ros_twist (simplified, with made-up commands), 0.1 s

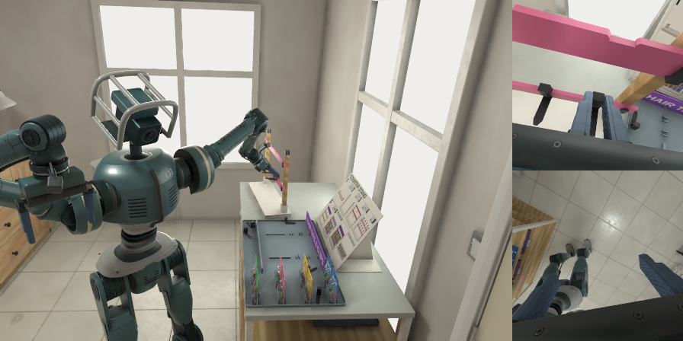R 333 -338 509, 1 0 -100, 0 -100 0, 110. L -11 760 214, 41 64 -65, 84 -54 0, 15. Base. Camera 1091 -533 933, -64 67 -38, 71 70 3

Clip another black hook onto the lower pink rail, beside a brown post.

right_twist: {linear: {x: 0.000, y: 0.000, z: 0.000}, angular: {x: 0.00, y: 0.00, z: 0.00}}
right_gripper: {position: 0.110}
left_twist: {linear: {x: 0.010, y: 0.010, z: -0.020}, angular: {x: 0.00, y: 0.00, z: 0.00}}
left_gripper: {position: 0.000}
cmd_vel: {linear: {x: 0.000, y: 0.000}, angular: {z: 0.00}}
